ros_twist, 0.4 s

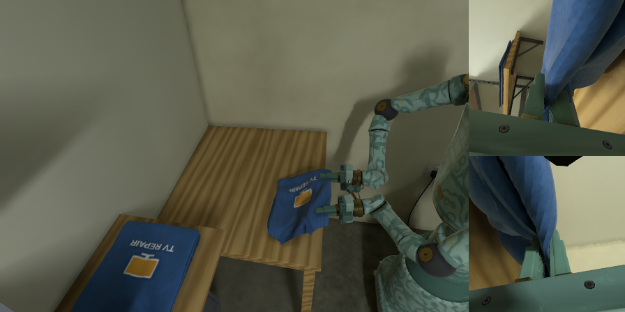R 535 -115 120, 99 0 -11, 11 0 99, 8. L 541 79 124, 97 20 -11, -11 0 -99, 8. Base. Camera 571 818 1042, 27 -72 -64, -96 -25 -12

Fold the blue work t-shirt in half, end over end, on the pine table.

right_twist: {linear: {x: 0.022, y: -0.002, z: 0.089}, angular: {x: 0.00, y: -0.08, z: 0.00}}
right_gripper: {position: 0.007}
left_twist: {linear: {x: 0.020, y: 0.000, z: 0.089}, angular: {x: 0.02, y: -0.09, z: 0.02}}
left_gripper: {position: 0.006}
cmd_vel: {linear: {x: 0.000, y: 0.000}, angular: {z: 0.000}}
